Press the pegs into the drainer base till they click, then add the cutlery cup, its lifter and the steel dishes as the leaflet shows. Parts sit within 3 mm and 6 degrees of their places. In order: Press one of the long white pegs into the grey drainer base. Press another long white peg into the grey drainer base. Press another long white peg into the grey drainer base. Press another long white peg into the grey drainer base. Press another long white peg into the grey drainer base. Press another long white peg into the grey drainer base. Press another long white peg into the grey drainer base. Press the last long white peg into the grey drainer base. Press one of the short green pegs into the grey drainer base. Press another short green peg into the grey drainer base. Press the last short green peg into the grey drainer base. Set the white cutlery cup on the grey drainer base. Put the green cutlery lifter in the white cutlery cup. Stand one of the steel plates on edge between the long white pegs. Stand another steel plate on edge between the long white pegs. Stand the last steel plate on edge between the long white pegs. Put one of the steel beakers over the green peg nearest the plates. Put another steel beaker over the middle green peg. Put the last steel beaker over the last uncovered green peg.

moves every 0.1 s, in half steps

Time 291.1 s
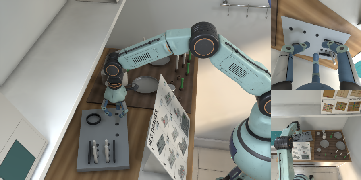C540 R474748513499600501477501403038t500473646i523513646m476514647e554655502

R538490601501520501500
R543494599503520500500
R544496598503518500500
R547496595500518500500
R550496595500518500500
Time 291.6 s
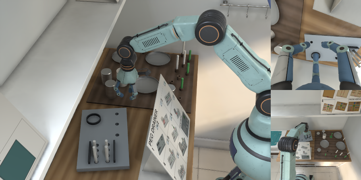C540 R486746540498600501459501409038t500473646i523513646m476513647e562649513

R550498595503518500500
R550500593503518500500
R553500593501518501500
R556500593501518501500
R556500590503518500500
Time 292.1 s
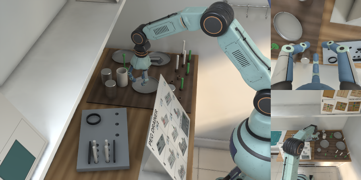C540 R500746566497600503444501417038t500473646i523513646m476514647e569646523

R559500590503518500500
R560500589501518501500
R562502587501518501500
R562502587503518500500
R560502586503516500500
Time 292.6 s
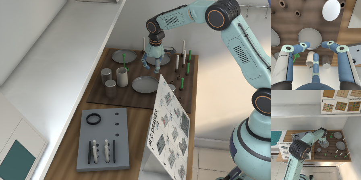C540 R517746590496600505431501428038t500473646i523513646m476514647e576645533

R563504586501516501500
R566506586500516500500
R567506585501518499500
R566506583503518500500
R566508583501516501500
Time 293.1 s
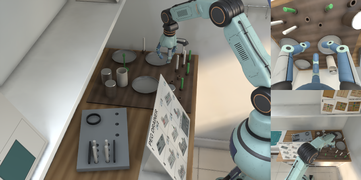C540 R535748614496600505420500440038t500473646i523513646m476514647e582649545

R565512579501516501500
R565514579503516500500
R557512570503514500500
R546512556501512501500
R531514537
